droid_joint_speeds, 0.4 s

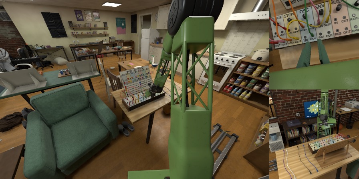R joints 1 27 132 116 17 -146, 732 49 911, 47 25 -85, 51 -86 3, 22. Torso joints 554. Base. Head -2 35. Camera 28 192 1493, 82 -3 -57, -3 -100 0

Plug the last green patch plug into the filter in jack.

[-0.01, -0.02, -0.15, -1.34, -0.21, 1.14, 0.79, 0.000, 0.000, 0.000, 0.000, 0.00, 0.00]
